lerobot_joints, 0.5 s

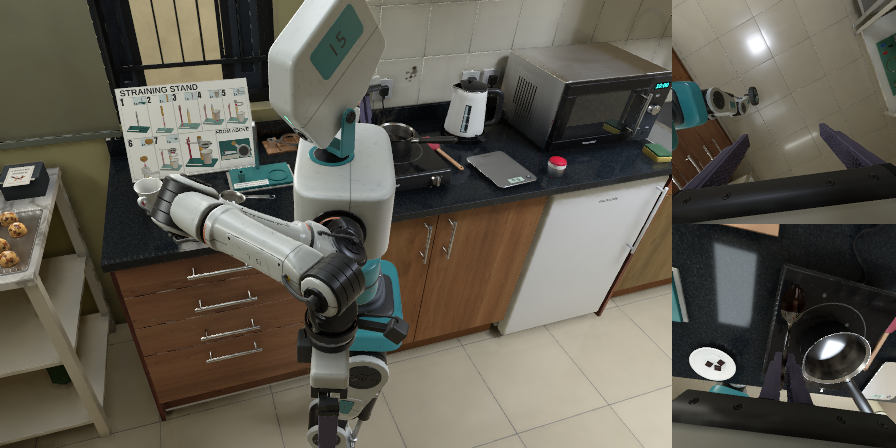R joints 6 146 -95 91 -17 70 -19, -41 -618 1063, -20 27 -94, -91 -40 8, 9. L joints 125 14 55 118 49 93 36, 55 521 1172, 0 0 -100, 0 100 0, 128. Torso joints 398. Base. Camera 55 937 1850, 0 -79 -62, -100 -2 3
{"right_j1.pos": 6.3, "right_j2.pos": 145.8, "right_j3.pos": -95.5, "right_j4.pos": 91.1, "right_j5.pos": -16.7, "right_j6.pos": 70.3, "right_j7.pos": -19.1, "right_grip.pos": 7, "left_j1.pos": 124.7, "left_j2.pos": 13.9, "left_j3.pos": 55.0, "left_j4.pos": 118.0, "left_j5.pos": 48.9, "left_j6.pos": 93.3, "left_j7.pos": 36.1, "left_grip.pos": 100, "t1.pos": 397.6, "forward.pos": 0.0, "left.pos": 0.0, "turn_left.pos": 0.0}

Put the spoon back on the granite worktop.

{"right_j1.pos": 5.1, "right_j2.pos": 144.4, "right_j3.pos": -90.1, "right_j4.pos": 106.7, "right_j5.pos": -11.8, "right_j6.pos": 40.7, "right_j7.pos": -5.5, "right_grip.pos": 0, "left_j1.pos": 124.7, "left_j2.pos": 14.0, "left_j3.pos": 55.0, "left_j4.pos": 117.9, "left_j5.pos": 48.9, "left_j6.pos": 93.3, "left_j7.pos": 36.1, "left_grip.pos": 100, "t1.pos": 397.7, "forward.pos": 0.0, "left.pos": 0.0, "turn_left.pos": 0.0}
